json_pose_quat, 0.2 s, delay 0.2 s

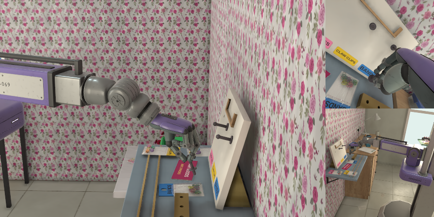R 745 -62 113, 28 -5 -96, 96 10 28, 3, tips 15 39 121, 23 60 122, 6 54 122, -8 29 69, -17 31 62. Base. Camera 905 -1092 552, -20 94 -28, 98 21 0
{"arm": {"position": [0.745, -0.062, 0.113], "rotation": [0.125, 0.666, 0.731, 0.077], "gripper": 0.003, "thumb": [0.015, 0.039, 0.121], "index": [0.023, 0.060, 0.122], "middle": [0.006, 0.054, 0.122], "ring": [-0.008, 0.029, 0.069], "little": [-0.017, 0.031, 0.062]}, "base": [0.000, 0.000, 0.000]}

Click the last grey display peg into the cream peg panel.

{"arm": {"position": [0.749, -0.009, 0.133], "rotation": [0.232, 0.654, 0.699, 0.171], "gripper": 0.000, "thumb": [0.015, 0.043, 0.120], "index": [0.023, 0.057, 0.122], "middle": [0.006, 0.053, 0.122], "ring": [-0.008, 0.029, 0.065], "little": [-0.016, 0.031, 0.060]}}
